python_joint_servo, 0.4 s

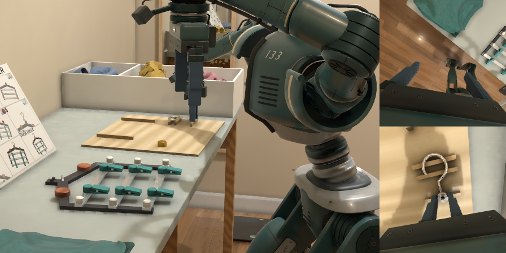R joints 63 110 -98 63 115 -65 -28, 124 -760 33, 0 0 -100, -42 -91 0, 25. L joints 145 63 -115 104 -61 109 -140, 371 330 346, 0 0 -100, 0 -100 0, 110. Torso joints 346. Base. Camera 585 1377 556, -20 -95 -25, -98 20 2
right.servo_j([1.097, 1.914, -1.709, 1.096, 2.011, -1.140, -0.490])
right.gripper.move(0.025)
left.servo_j([2.539, 1.100, -2.002, 1.807, -1.057, 1.907, -2.441])
left.gripper.move(0.110)
torso.move(0.346)
base.move(0.000, 0.000, 0.000)

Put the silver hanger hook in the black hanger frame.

right.servo_j([1.088, 1.931, -1.675, 1.111, 1.996, -1.161, -0.481])
right.gripper.move(0.015)
left.servo_j([2.539, 1.101, -2.002, 1.807, -1.058, 1.908, -2.441])
